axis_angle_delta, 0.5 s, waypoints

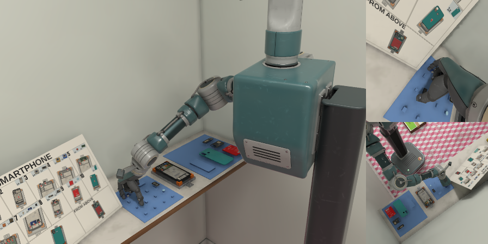R 567 19 873, -13 1 -99, 99 -4 -13, 55, tips 15 -1 124, 15 94 125, 6 43 74, -10 40 66, -22 39 60. Base. Camera -190 711 1630, 54 -74 -41, -82 -57 -5

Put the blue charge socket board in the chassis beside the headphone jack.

position: -0.1 -1.2 0.1; rotation: -0.12 -0.64 -0.76 0.3; gripper: 5.4; thumb: 0.0 0.0 0.0; index: 0.0 0.0 0.0; middle: 0.0 0.0 0.0; ring: 0.0 0.0 -0.1; little: 0.0 0.0 -0.1
base: 0.0 0.0 0.0
